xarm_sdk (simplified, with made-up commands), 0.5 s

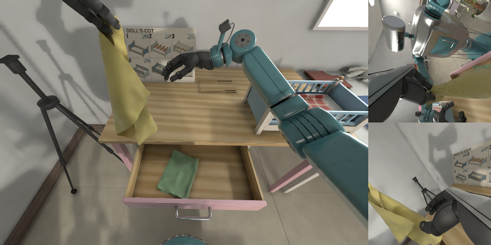R 563 43 1075, -61 72 -32, 79 58 -19, 27, tips 15 26 124, 21 68 125, 4 69 125. L 498 149 1223, 31 -49 -82, 84 54 -1, 0, tips 11 -42 124, 21 -45 124, 3 -50 127. Base. Head 0 49. Camera 165 0 1312, 66 0 -75, 0 -100 0
right.set_servo_cartesian([562.9, 42.8, 1075.1, -148.7, -68.3, 97.0])
right.set_gripper_position(242)
right.move_thumb(15.2, 25.9, 124.0)
right.move_index(21.1, 68.0, 124.9)
right.move_middle(4.5, 68.6, 124.8)
left.set_servo_cartesian([497.6, 149.1, 1222.9, -179.5, 35.1, 122.9])
left.set_gripper_position(0)
left.move_thumb(11.1, -42.0, 124.0)
left.move_index(21.4, -45.5, 124.0)
left.move_middle(3.3, -50.5, 127.1)
base.move(0.0, 0.0, 0.0)
head.move(0.0, 48.6)

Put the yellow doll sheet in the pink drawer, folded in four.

right.set_servo_cartesian([545.6, 67.0, 1067.4, -145.7, -69.2, 103.0])
right.set_gripper_position(243)
right.move_thumb(15.4, 25.5, 123.9)
right.move_index(21.1, 68.2, 124.9)
left.set_servo_cartesian([488.5, 148.7, 1223.5, -179.6, 35.1, 120.2])
left.move_thumb(20.3, -77.6, 104.9)
left.move_index(17.2, -23.8, 111.4)
left.move_middle(5.2, -34.0, 118.2)
base.move(0.1, 0.2, 0.0)
